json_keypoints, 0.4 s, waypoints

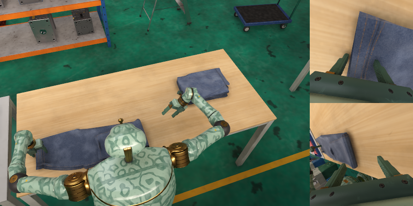R 457 -349 132, 1 64 -76, 0 -76 -64, 85. L 502 487 16, 0 -9 -100, 1 -100 9, 69. Base. Camera -382 64 1437, 58 -22 -79, -32 -95 2
{"right": {"points": [456.0, -426.6, 223.8, 456.6, -309.1, 165.9, 456.8, -389.3, 98.2]}, "left": {"points": [502.6, 498.1, 135.5, 502.6, 443.2, 20.0, 501.8, 531.4, 12.0]}, "base": [0.0, 0.0, 0.000]}

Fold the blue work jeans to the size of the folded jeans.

{"right": {"points": [456.2, -425.7, 224.3, 456.8, -308.3, 165.9, 457.0, -389.6, 98.2]}, "left": {"points": [501.9, 492.4, 133.8, 502.6, 444.9, 17.3, 502.4, 520.2, 11.1]}, "base": [-0.1, 0.0, 0.000]}
